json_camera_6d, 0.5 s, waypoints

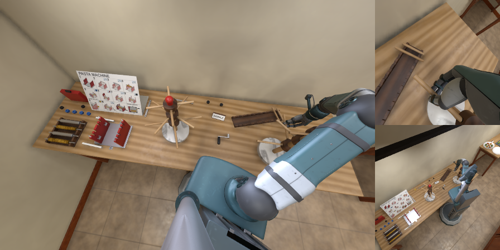R 615 -7 804, -61 26 75, 78 38 50, 7, tips 16 36 124, 24 58 125, 7 58 125. Base. Camera 1737, 0 -43 -90
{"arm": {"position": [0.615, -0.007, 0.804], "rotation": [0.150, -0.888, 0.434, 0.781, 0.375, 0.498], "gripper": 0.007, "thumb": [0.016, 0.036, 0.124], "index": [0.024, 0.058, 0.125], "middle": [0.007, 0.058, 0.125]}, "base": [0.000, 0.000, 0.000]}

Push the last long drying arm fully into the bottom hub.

{"arm": {"position": [0.615, -0.006, 0.805], "rotation": [0.150, -0.888, 0.434, 0.782, 0.376, 0.497], "gripper": 0.000, "thumb": [0.017, 0.045, 0.122], "index": [0.023, 0.054, 0.124], "middle": [0.007, 0.054, 0.123]}, "base": [0.000, 0.000, 0.000]}
